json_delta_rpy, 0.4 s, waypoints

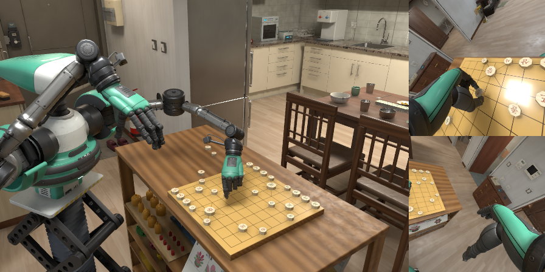R 467 -172 428, 0 0 -100, 100 0 0, 96, tips 15 -12 123, 21 106 124, 4 106 125, -13 107 122, -28 104 102. L 575 194 72, 0 -2 -100, -22 98 -2, 8, tips 15 -32 124, 15 -66 125, 7 -45 62, -10 -43 56, -22 -41 51. Base. Camera 892 -798 751, -35 85 -40, 93 37 -2

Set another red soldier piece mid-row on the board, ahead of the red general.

{"right": {"position": {"x": -0.4, "y": 0.3, "z": -0.1}}, "left": {"position": {"x": 4.4, "y": -11.3, "z": -0.7}, "rotation": {"roll": 0.1, "pitch": -0.5, "yaw": -4.0}, "grip": 0.00, "thumb": {"thumb_x": 0.9, "thumb_y": -13.4, "thumb_z": -3.8}, "index": {"index_x": 1.2, "index_y": 12.2, "index_z": -3.3}, "middle": {"middle_x": 0.0, "middle_y": 0.0, "middle_z": -0.1}, "ring": {"ring_x": -0.1, "ring_y": -0.2, "ring_z": -0.3}, "little": {"little_x": 0.7, "little_y": 0.8, "little_z": 0.6}}, "base": {"forward": 0.1, "left": -0.1, "turn_left": 0.0}}
